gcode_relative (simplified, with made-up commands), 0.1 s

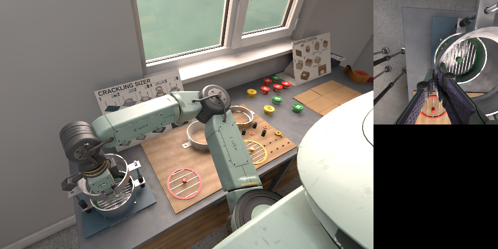R 538 278 178, 2 -1 -100, 100 5 2, 6. Base. Camera 180 211 736, 64 -35 -69, -48 -88 0

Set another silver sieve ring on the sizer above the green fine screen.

G91 G1 X0.2 Y0.2 Z-17.0 A0.0 B0.0 C0.0 S0.1
